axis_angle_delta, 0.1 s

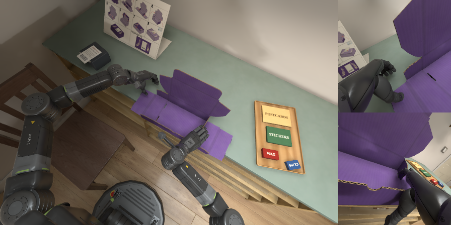R 581 -66 800, 33 5 -94, 89 -35 29, 96, tips 16 -37 106, 21 130 107, 4 130 108, -13 131 104, -30 124 85. L 688 242 852, 6 -32 -95, -99 12 -10, 66, tips 15 -6 124, 21 -87 125, 4 -87 125, -12 -88 122, -28 -90 109. Base. Camera 319 -62 1602, 37 18 -91, 54 -84 5

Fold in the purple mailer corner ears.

right position: -0.1 0.0 -0.3; rotation: 0.28 0.29 -0.91 1.2; thumb: -0.1 0.0 0.0; index: -0.1 0.0 0.0; middle: 0.0 -0.1 0.0; ring: 0.0 0.0 0.0; little: -0.1 0.1 -0.1
left gripper: 6.6; thumb: 0.0 0.0 0.0; index: 0.0 0.1 0.0; middle: 0.0 0.0 0.0; ring: 0.0 0.0 0.0; little: 0.0 0.0 0.0
base: 0.0 0.0 0.0
